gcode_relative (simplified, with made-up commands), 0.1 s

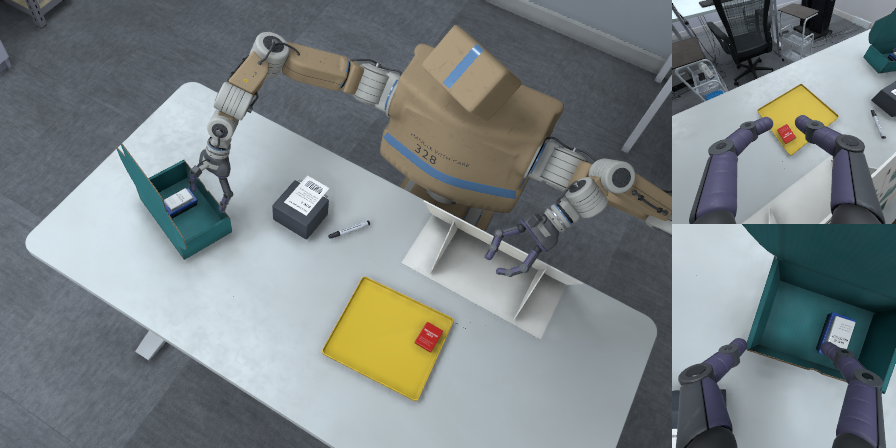R 501 -518 133, 37 -6 -93, -14 -99 0, 86, tips 0 -51 146, 0 51 147. L 417 225 332, 68 -45 -57, -55 -83 0, 25, tips 0 21 146, 0 -20 146. Base. Camera 1229 186 1602, -48 -21 -85, -48 87 5

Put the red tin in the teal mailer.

T1 G91 G1 X0.2 Y22.8 Z-0.2 A-0.1 B0.1 C3.1 S85.9
T2 G91 G1 X0.0 Y0.0 Z0.0 A0.0 B0.0 C0.0 S25.2
